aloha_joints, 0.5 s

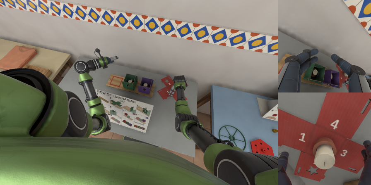R joints -7 22 60 -20 -46 -147, 658 -175 23, 0 0 -100, -96 27 0, 126, tips 0 -97 131, 12 97 133, -12 96 133. L joints 37 4 114 82 -85 76, 581 345 337, 82 -20 -54, 13 -85 51, 33, tips 0 26 145, 12 -24 146, -12 -24 146. Torso joints 723. Base. Camera 95 18 908, 43 12 -90, 27 -96 0
[0.640, 0.065, 1.997, 1.425, -1.475, 1.335, 0.26, 0.000, 0.026, 0.145, 0.012, -0.024, 0.146, -0.012, -0.024, 0.146, -0.125, 0.390, 1.042, -0.354, -0.804, -2.574, 1.00, 0.000, -0.097, 0.131, 0.012, 0.097, 0.133, -0.012, 0.096, 0.133, 0.723, 0.000, 0.000, 0.000]

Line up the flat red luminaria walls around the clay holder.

[0.640, 0.065, 1.997, 1.425, -1.475, 1.335, 0.26, 0.000, 0.026, 0.145, 0.012, -0.024, 0.146, -0.012, -0.025, 0.147, -0.105, 0.374, 1.011, -0.218, -0.711, -2.807, 1.00, 0.000, -0.092, 0.134, 0.012, 0.092, 0.135, -0.012, 0.091, 0.136, 0.723, 0.000, 0.000, 0.000]
